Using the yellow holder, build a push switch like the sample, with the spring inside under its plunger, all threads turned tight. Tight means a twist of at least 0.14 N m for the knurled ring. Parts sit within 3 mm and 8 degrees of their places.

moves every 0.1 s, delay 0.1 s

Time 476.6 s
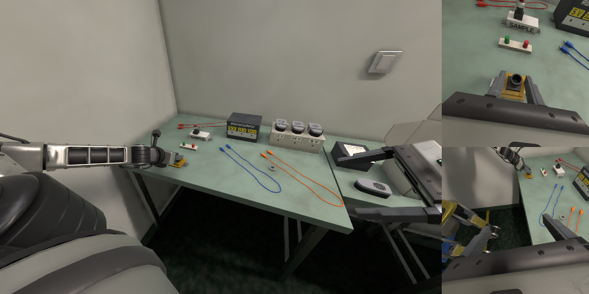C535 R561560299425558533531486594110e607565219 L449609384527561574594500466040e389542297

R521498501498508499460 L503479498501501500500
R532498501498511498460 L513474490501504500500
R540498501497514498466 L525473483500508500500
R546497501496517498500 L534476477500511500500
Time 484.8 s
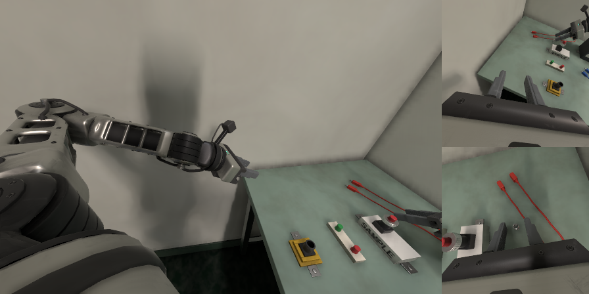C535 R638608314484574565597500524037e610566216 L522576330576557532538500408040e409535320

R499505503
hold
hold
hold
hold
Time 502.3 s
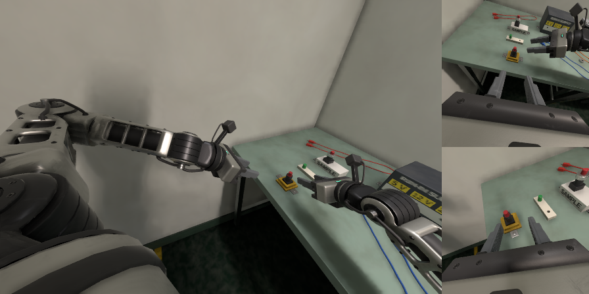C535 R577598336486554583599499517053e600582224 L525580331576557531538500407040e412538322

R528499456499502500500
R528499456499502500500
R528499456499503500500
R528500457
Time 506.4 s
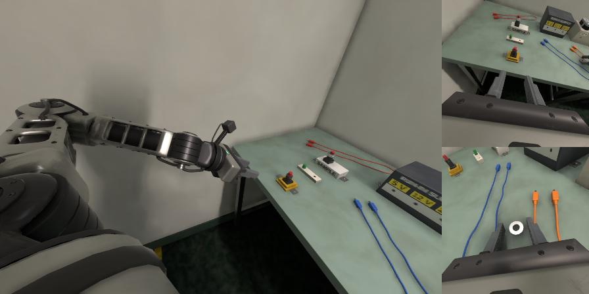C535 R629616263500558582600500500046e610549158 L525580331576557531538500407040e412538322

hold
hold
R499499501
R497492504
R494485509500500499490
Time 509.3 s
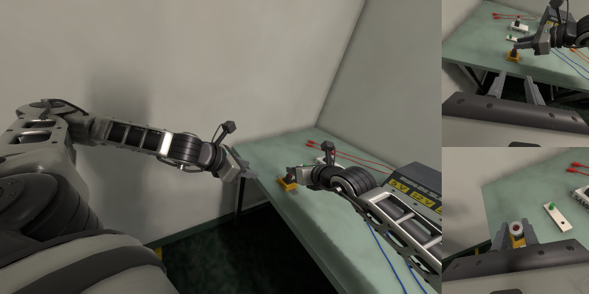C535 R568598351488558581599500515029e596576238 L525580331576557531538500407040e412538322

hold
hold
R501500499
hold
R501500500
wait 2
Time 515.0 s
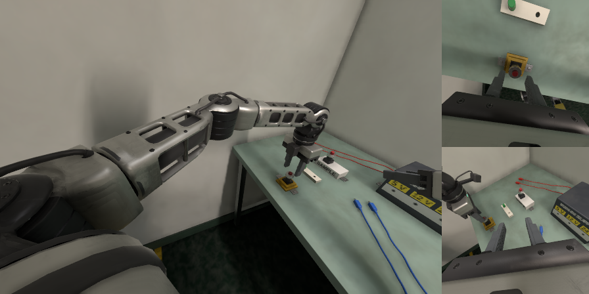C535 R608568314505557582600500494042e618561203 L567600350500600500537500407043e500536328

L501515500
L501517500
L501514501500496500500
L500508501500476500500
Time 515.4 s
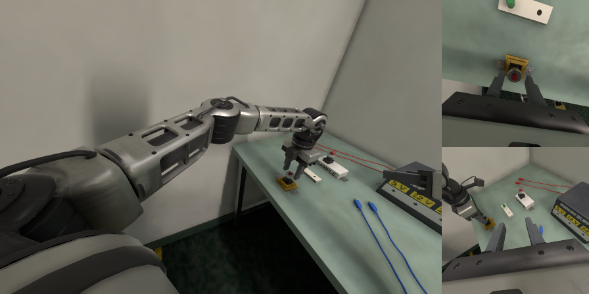C535 R608568314505558582600500494042e618561203 L568605350500600500537500407043e500539327

L500503500500456500500
L500501500500447500500
L500500500500449500500
L500500500500468500500
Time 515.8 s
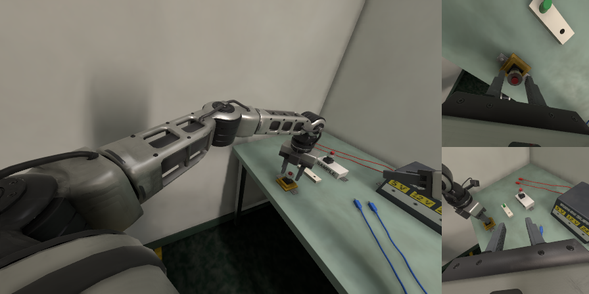C535 R608568314505557582600500494042e618561203 L568607351500600500580500440043e501540327

L500500500500488500500
L500500500
L500500500500500500480
hold
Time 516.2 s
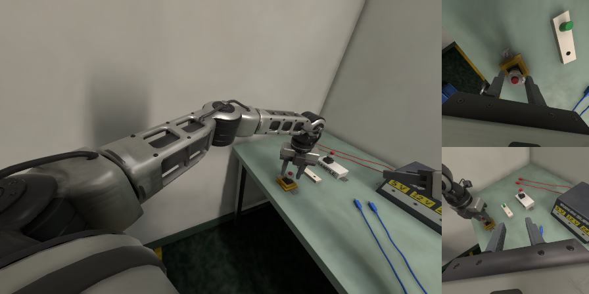C535 R608568314505557582600500494042e618561203 L568607351500600500594500466043e501540327

hold
hold
L500500500500504500500
L500500500500524500490
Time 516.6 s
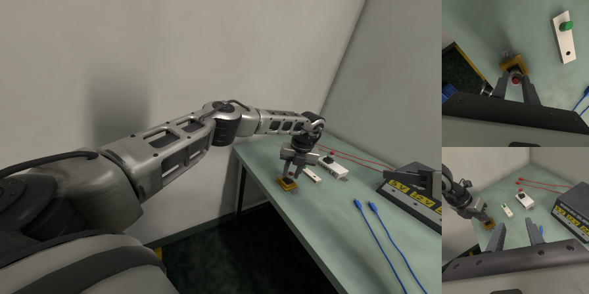C535 R608568314505557582600500494042e618561203 L568607351500600500594500466029e501540327

L500501500500544500500
L500501500500553500500
L500501500500555500500
L500501500500555500500
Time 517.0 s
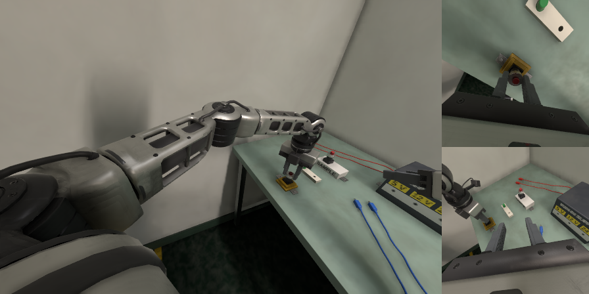C535 R608568314505557582600500494042e618561203 L568607351500600500563500422029e501540327

L500501500500555500500
L500501501500556500500
L501501501500556499500
L501500501500555499500
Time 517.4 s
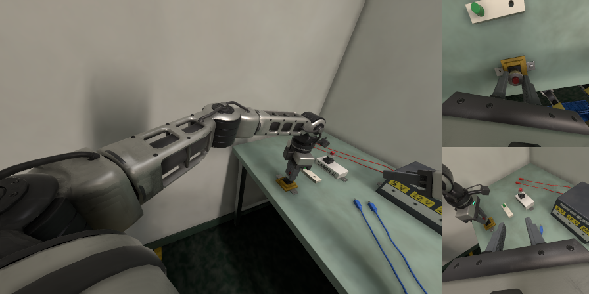C535 R608568314505557582600500494042e618561203 L568607350499600500484499401029e501541327

L501500501501555500500
L501500501501555500500
L501500501500556499500
L501501501500556499500
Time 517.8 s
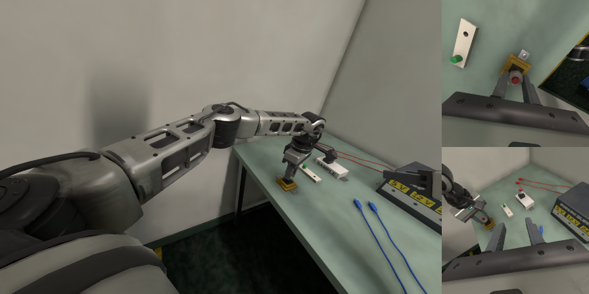C535 R608568314505557582600500494042e618561203 L568607350499600500416499445029e501542327

L501501500500555499500
L501500500500555499500
L501500500500552499500
L502500500500533500500
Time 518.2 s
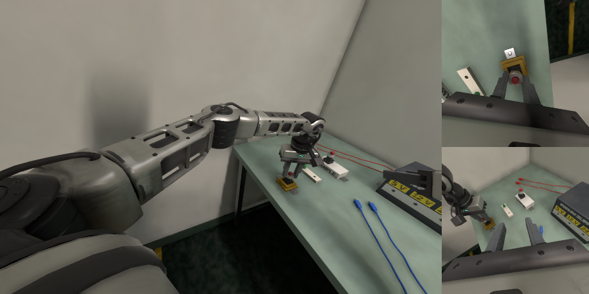C535 R608568314505557582600500494042e618561203 L567607351500600500403500525029e500542327

hold
R500500500
L501500500500500499500
hold
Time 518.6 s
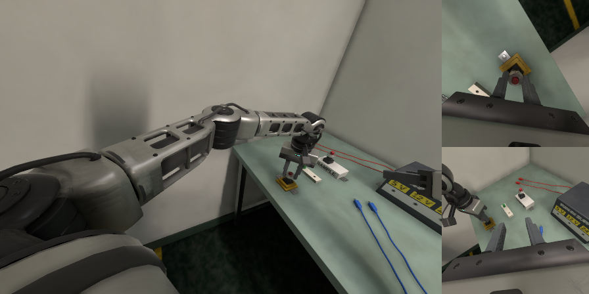C535 R608568314505558582600500494042e618561203 L568607351499600500415499552029e501542326

L501500500500500499513
hold
hold
hold
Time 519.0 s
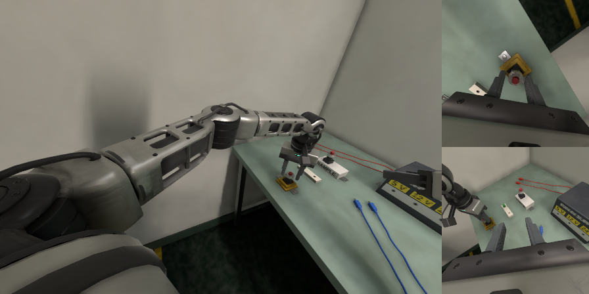C535 R608568314505557582600500494042e618561203 L568607351500600500415500552042e501542327

L499500500500496500500
L500500500500477500500
L500500500500456500500
L500500500500447500500
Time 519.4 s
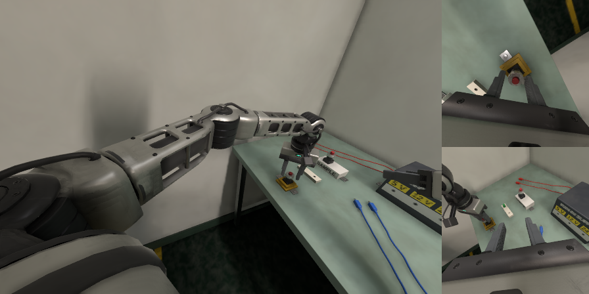C535 R608568314505557582600500494042e618561203 L568607351500600500408500539042e500542327

L500500500500445500500
L500500500500445500500
L500500500500445500500e501497500
L500500500500445500500
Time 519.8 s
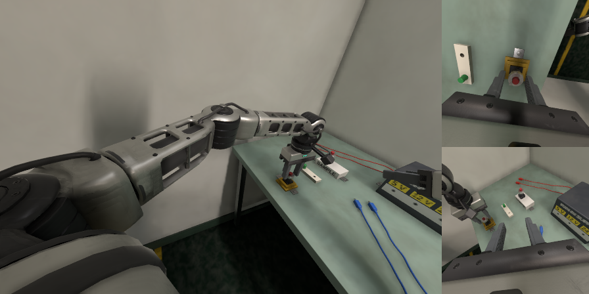C535 R608568314505557582600500494042e618561203 L568607351500600500408500460042e501542327

L500500500500445500500
L500500500500445500500
L500500500500445500500
L500500500500445500500
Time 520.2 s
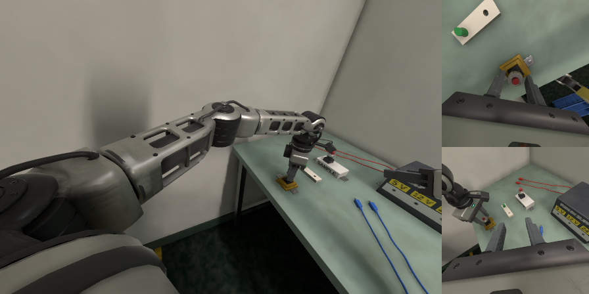C535 R608567314505558582600500494042e618561203 L568607350500600500468500405042e501541327

L500500500500445500500
L500500500500445500500
L500500500500446500500
L500500500500446500500
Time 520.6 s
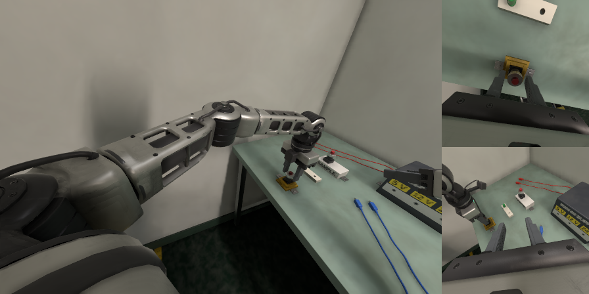C535 R608567314505557582600500494042e618561203 L568607350500600500548500412042e501540327

L500500500500445500500
L500500500500445500500
L500500500500445500500
L500500500500445500500e501496500
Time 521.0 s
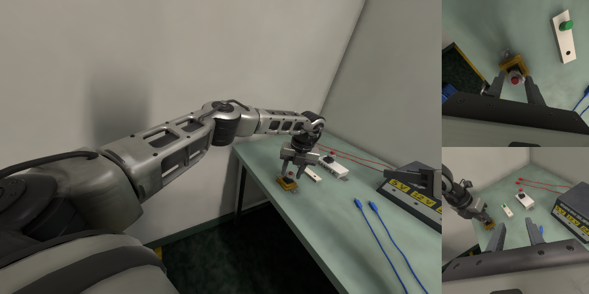C535 R608567314505557582600500494042e618561203 L568607350500600500597500475042e501540327

L500500500500445500500
L500500500500445500500
L500500500500445500500
L500500500500445500500
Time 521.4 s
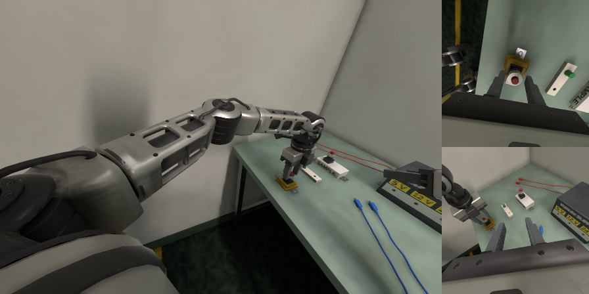C535 R608567314505557582600500494042e618561203 L568607351500600500583499555042e501539327

L500500500500449500500
L500500500500468500500
hold
hold
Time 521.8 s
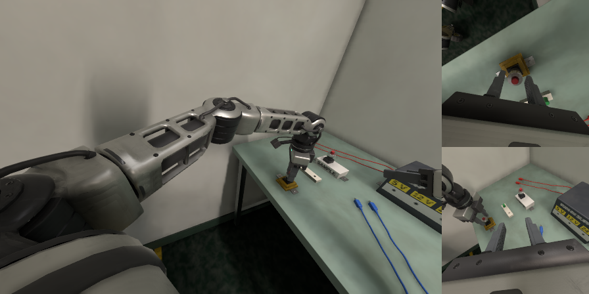C535 R608567314505557582600500494042e618561203 L568607351500600501530499596042e501538327

L500500500500500500481
hold
hold
hold
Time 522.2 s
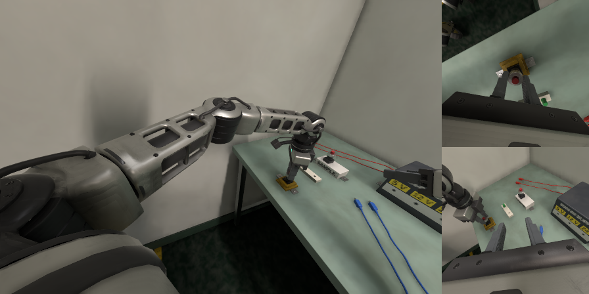C535 R608567314505557582600500494042e618561203 L568607351500600501528499596029e501538327

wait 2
L500500500500500500490
L500500500500504500500
L500500500500523500500
L500501500500544500500
L500501500500553500500
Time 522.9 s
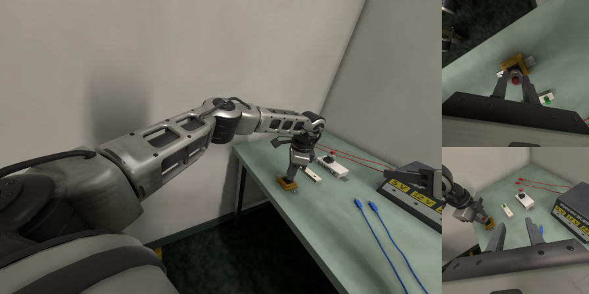C535 R608567314505557582600500494042e618561203 L568607351500600500542499591029e501538327

L500501500500554500500
L500501500500555500500
L500501500500555500500
L501501501500555500500
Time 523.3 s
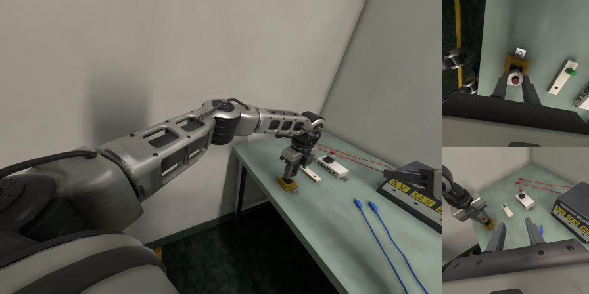C535 R608567314505557582600500494042e618561203 L568607350500600500595500532029e501539327

L501501501500555500500
L501501501501555500500
L501501500501555500500
L501501500500555499500
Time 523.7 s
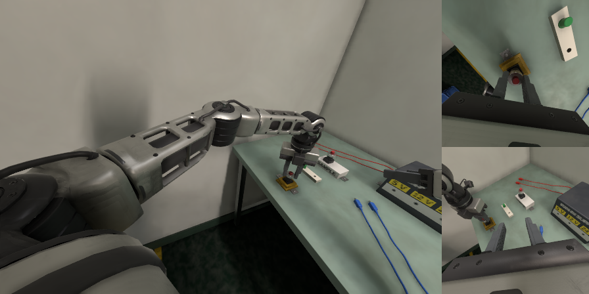C535 R608567314505557582600500494042e618561203 L568607351500600500588500452029e501540327

L501501500500555499500
L501501500500555500500
L501501500500555500500
L501501500500555500500
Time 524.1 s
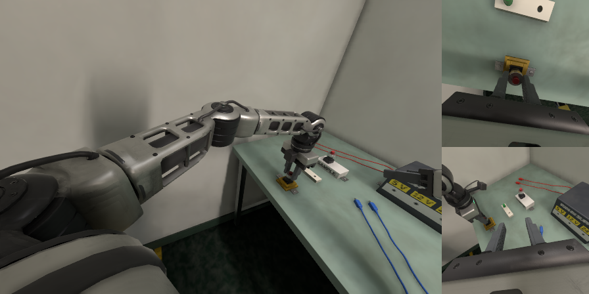C535 R608567314505557582600500494042e618561203 L568607350500600500524500403029e501541327

L501501500500555499500
L501501500500555499500
L501501500500555500500
L501501500500555500500
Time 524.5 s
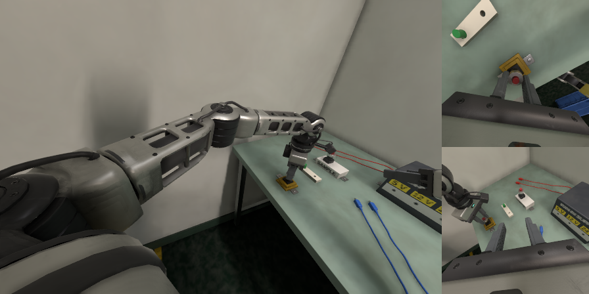C535 R608567314505557582600500494042e618561203 L568607351500600500445500417029e500541327

L501501500500555500500
L501501500500555499500
L501501500500555499500
L501501500500555500500
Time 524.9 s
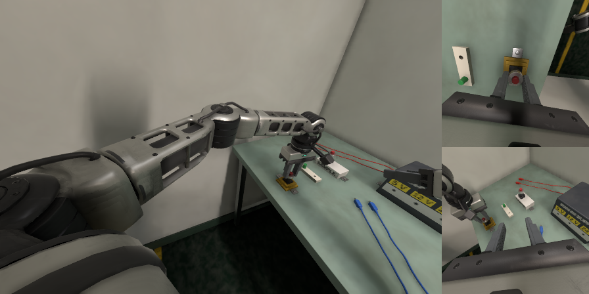C535 R608567314505557582600500494042e618561203 L568607351499600500401500484029e500542327

L501501500500555500500
L501501500500555500500
L501501500500551499500
L501501500500532499500
